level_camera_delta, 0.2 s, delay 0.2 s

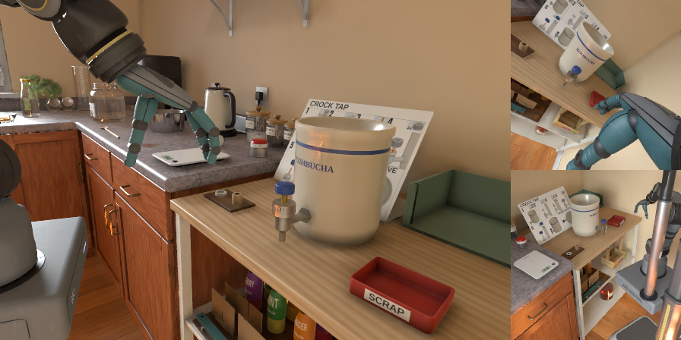R -104 105 405, 0 100 0, 94 0 35, 81, tips 13 -10 103, 20 89 104, 5 90 105. Base. Camera 1203, 1 28 96, 100 -3 0

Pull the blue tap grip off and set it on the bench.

R500500500 B526468500
